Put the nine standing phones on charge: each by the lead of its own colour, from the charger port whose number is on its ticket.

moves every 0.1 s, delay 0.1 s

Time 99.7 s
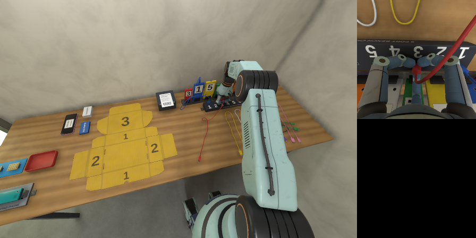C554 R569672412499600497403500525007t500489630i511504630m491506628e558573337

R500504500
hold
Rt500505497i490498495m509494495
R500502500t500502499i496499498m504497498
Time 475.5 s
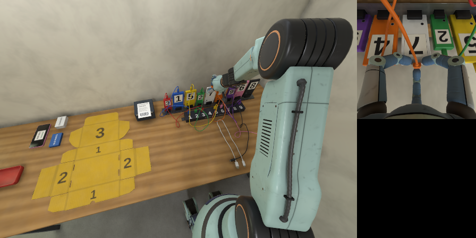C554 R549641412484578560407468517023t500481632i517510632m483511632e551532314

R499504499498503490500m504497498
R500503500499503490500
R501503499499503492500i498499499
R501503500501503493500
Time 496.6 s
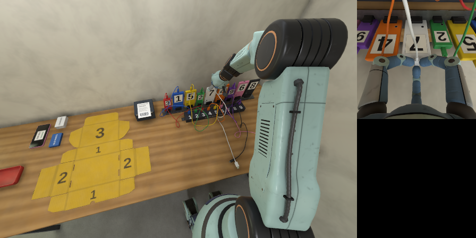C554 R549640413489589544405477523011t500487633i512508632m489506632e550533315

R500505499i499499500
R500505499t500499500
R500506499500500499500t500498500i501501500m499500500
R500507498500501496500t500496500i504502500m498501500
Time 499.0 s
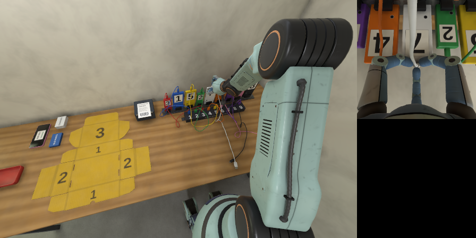C554 R549641413483567572408463512014t500485631i512507631m486508631e551532314

hold
Ri497499498
Rt500502499m504497498
Ri496498498m505497498
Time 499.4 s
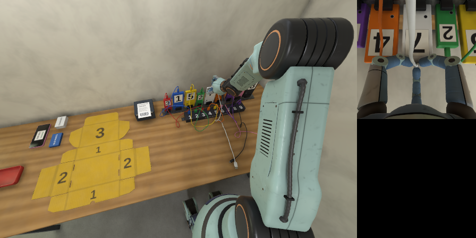C554 R549641413483567572408463512013t500486631i512507631m487508631e551532314

Rt500503498i496498497m505497497
R500500500i495497497m506496497
R500495501500502497500t500503498m507496497
R499490501498503492500t500504498i495496497m507496497
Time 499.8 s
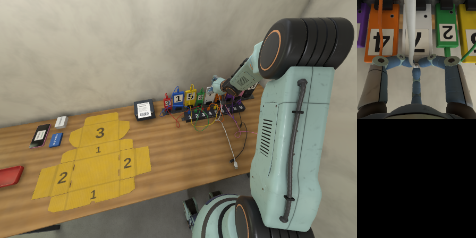C554 R549640413484567572407465513009t500487630i511506630m489506630e551532313

R497489501492505485500t500506497i493496496m506496497
R498490503486508480500t500506497i493495496m506497497
R498491503483508482500t500507497i492495495m507496496
R498494503482507486500i492494494m508496495
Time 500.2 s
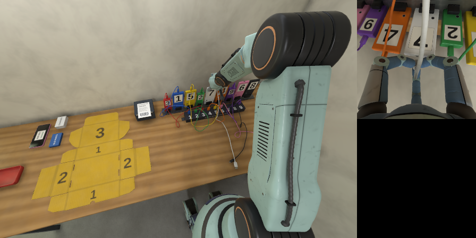C554 R549636414509580560404492526006t500489630i510505630m490505631e544530311

R498495503479507490500t500507496i491494493m509495494
R499495504476507494500i490493492
R498495503474505500500t500506496i492494493m508496494
R499495503473502507500
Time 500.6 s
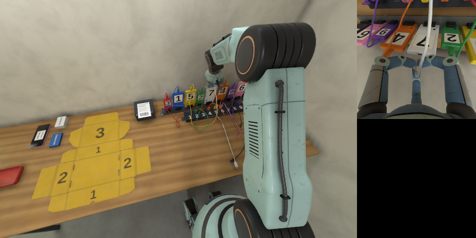C554 R549634414521594528406510533006t500489630i510505630m490505631e541538319

R501496503475500512500t500507495i490493492m509495493
R502497503479497515500t500508495i489492491m511494492
R502497501485496513500t500509494i488491490m512494491
hold
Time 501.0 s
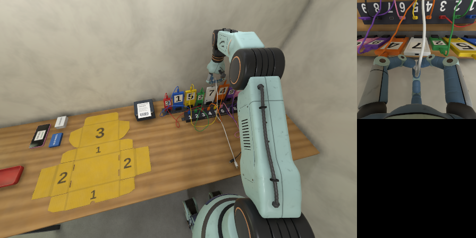C554 R548632415501600497404502528006t500489630i510505631m490505631e546556330

Rt500507496i490492492m510495493
Rt500505497i493493494m507496495
hold
hold
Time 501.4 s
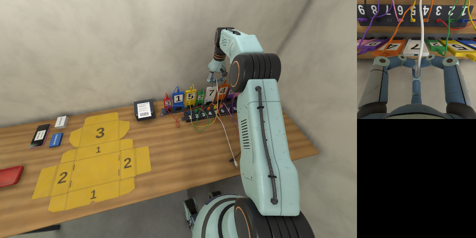C554 R549632415501600497404502528006t500489631i510504631m491505631e547557331

hold
hold
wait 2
R500500500500491500500
R500500500500483500500
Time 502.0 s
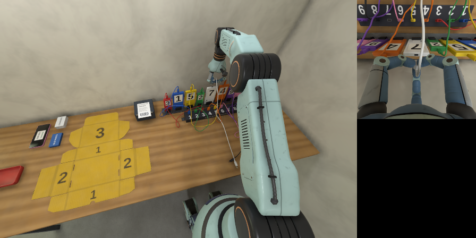C554 R549632415501600497403502526006t500489631i510504631m491505631e547557331

R500500500500481500500
R500500500500482500500
R500500500500489500500
hold
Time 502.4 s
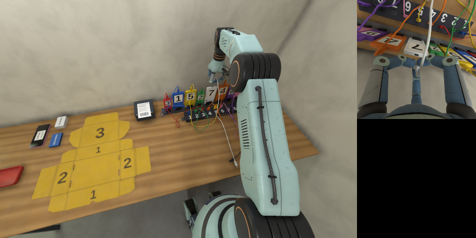C554 R549632415502600497400502499006t500489631i510504631m491505631e547557331

hold
hold
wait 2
R501504499499512500500
R502508497499522500500t501506496i491495493m506496495
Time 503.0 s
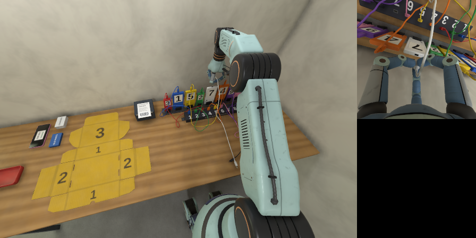C554 R549633414502600496400502505006t500489631i510504631m491505631e547557331

R501509497499521500500m507495495
R500508498499516500500t501506496m506496496
R500508500499508500500t501506496
R500507501t501506496
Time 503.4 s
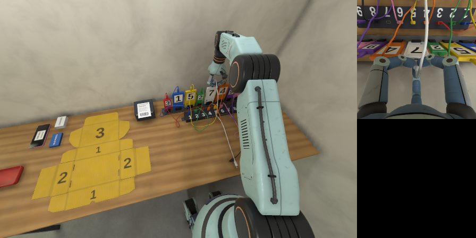C554 R549637414501600495404502529006t500489630i510504631m490505631e547559332

R500508501t501506496
R500509500500500500500t501507496i490494492m508495494
R500508500t501508495i489493491m509494493
R500507500t501509494i487493489m511493492
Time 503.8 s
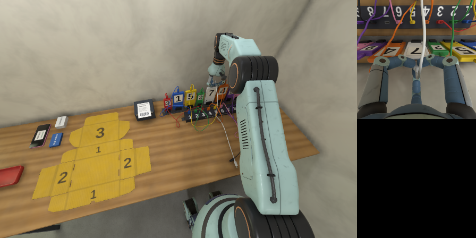C554 R549638414501600495404502529006t500489630i510504630m490506631e547559333

Rt501509494
Rt501509494
Rt501509494
hold
R500503500
R500501500500499500500
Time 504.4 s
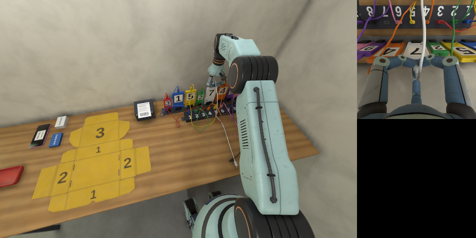C554 R549639414501600495404502529006t500489630i510504630m490505631e547559332

R500503500500498500500
R500505500
R500508500
R500510500
